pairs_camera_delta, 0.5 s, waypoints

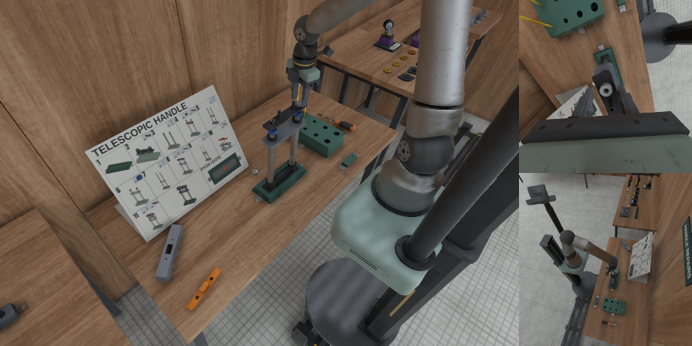R 132 -246 1019, -1 67 74, 51 64 -57, 43. Base. Camera 1633, 0 -67 -74

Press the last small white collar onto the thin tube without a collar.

position x=+0 y=-38 z=-43 | base forward=+0 left=+0 turn_left=+0.0
